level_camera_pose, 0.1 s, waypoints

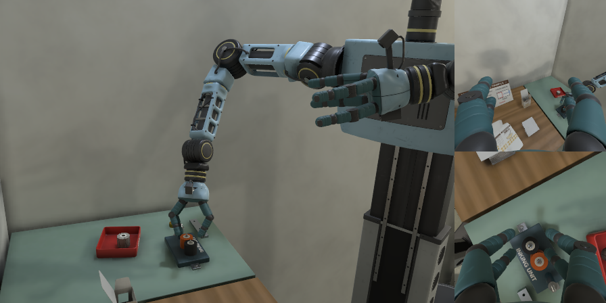R -80 531 961, -5 91 -42, -100 0 10, 45, tips 18 -30 131, 19 31 131, -19 31 131, -19 -31 131. L 155 108 643, -96 22 14, 14 -3 99, 112, tips 19 66 131, 19 -66 131, -19 -66 131, -19 66 131. Camera 620, 1 30 95, 100 -4 0
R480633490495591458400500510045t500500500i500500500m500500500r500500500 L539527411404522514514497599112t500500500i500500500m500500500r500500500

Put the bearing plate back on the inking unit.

R480632501499594467400498499024t500512500i500488500m500488500r500512500 L539527410404522515514497599112
